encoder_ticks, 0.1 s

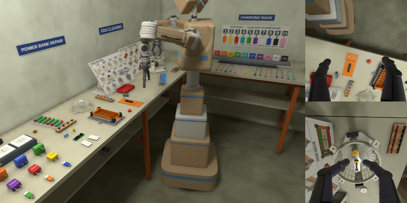R joints 103 58 -119 58 -77 15 -72, 394 -578 1013, 1 -1 -100, -95 32 -1, 32, tips 0 -24 146, 0 24 147. L joints 114 43 -116 128 -72 8 82, 314 276 1049, 1 0 -100, 0 100 0, 126, tips 0 75 146, 0 -74 147. Torso joints 614. Base. Camera -4 1596 1587, 19 -87 -46, -98 -19 -4
3218,2713,694,2707,1171,2215,1231,32,0,-24,146,0,24,147,3350,2536,731,3503,1227,2138,2984,126,0,75,146,0,-74,147,614,0,0,2048

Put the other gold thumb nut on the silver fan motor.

3306,2725,662,2843,1138,2210,1479,33,0,-24,146,0,25,147,3348,2536,730,3502,1228,2137,2983,126,0,75,146,0,-74,147,615,0,0,2048
